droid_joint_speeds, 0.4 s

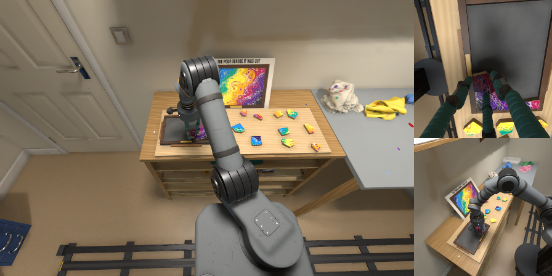R joints -34 14 48 93 -12 45 60, 571 232 77, -1 -1 -100, 78 63 -1, 46. Torso joints 810. Base. Camera 12 167 814, 58 -2 -82, -3 -100 0

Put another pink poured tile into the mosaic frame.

[-0.02, 0.02, -0.01, 0.06, 0.05, -0.10, 0.01, 0.68, 0.000, 0.000, 0.000, 0.000]
